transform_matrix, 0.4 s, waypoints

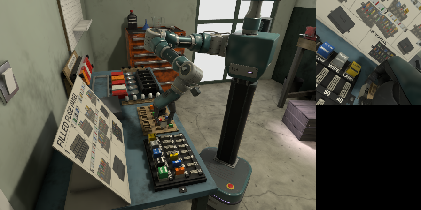R 576 -141 94, 1 -1 -100, 75 -66 1, 12, tips 15 27 124, 16 65 125, 7 44 65, -10 40 58, -21 41 53. Camera 1115 226 556, -70 -51 -51, -59 81 0
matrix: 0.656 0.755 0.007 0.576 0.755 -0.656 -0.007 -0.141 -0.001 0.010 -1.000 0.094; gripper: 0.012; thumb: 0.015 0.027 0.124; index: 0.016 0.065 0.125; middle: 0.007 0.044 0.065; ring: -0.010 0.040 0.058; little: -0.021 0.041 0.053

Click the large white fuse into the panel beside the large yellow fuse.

matrix: 0.655 0.755 0.010 0.635 0.755 -0.655 -0.007 -0.073 0.001 0.012 -1.000 0.092; gripper: 0.000; thumb: 0.017 0.049 0.117; index: 0.019 0.043 0.118; middle: 0.007 0.045 0.062; ring: -0.010 0.041 0.057; little: -0.021 0.042 0.051
